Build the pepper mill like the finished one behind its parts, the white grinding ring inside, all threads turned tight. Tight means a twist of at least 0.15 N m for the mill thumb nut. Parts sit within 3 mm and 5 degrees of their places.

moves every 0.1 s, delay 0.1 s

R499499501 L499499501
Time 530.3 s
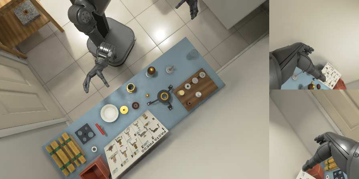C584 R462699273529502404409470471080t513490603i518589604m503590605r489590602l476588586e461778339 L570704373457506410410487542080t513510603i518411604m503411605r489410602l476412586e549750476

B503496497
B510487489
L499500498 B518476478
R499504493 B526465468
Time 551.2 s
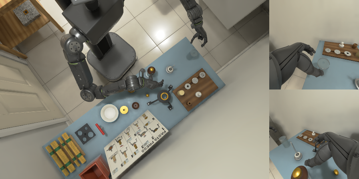C584 R542763296542572555580500440062t512502604i520576605m505577605r492534555l482533550e436762273 L611775358483580442404500527061t513498605i520423605m505424605r492466555l482467550e553739452

L505527497
hold
hold
L499501499
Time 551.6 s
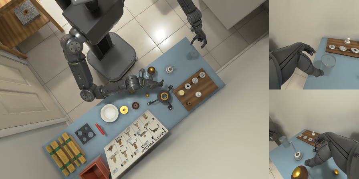C584 R542763296542572556580501440062t512502604i520576605m505577605r492534555l482533550e436762273 L614784358485581443403500525061t513498605i520423605m505424605r492466555l482467550e552743449

hold
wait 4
L498497500
hold
hold
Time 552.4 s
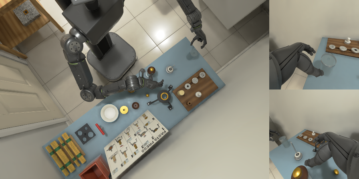C584 R542763296542572556580501440062t512502604i520576605m505577605r492534555l482533550e436762273 L614784357485581443403500525061t513498605i520423605m505424605r492466555l482467550e552744449

hold
L498499500
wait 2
L498503494
L497507488
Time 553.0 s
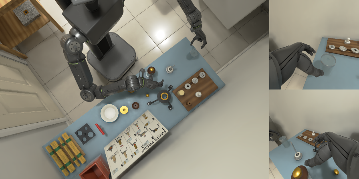C584 R542763296542572556580501440062t512502604i520576605m505577605r492534555l482533550e436762273 L614784357485581443403500525061t513498605i520423605m505424605r492466555l482467550e552744449

L495513480
L494516476
L494518476
L494517479
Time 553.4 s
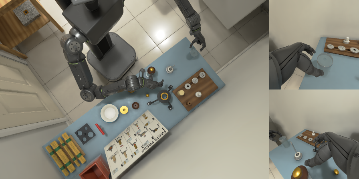C584 R542763296542572556580501440062t512502604i520576605m505577605r492534555l482533550e436762273 L613787352485581443403500525061t513498605i520423605m505424605r492466555l482467550e553747445

L495515483
L496512488
L497508492
hold
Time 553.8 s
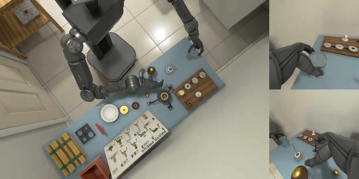C584 R542763296542572556580501440062t512502604i520576605m505577605r492534555l482533550e436762273 L612793346485581443403500525061t513498605i520423605m505424605r492466555l482467550e553752440

hold
hold
hold
Lt500497500i500506500m500505500
Lt500491500
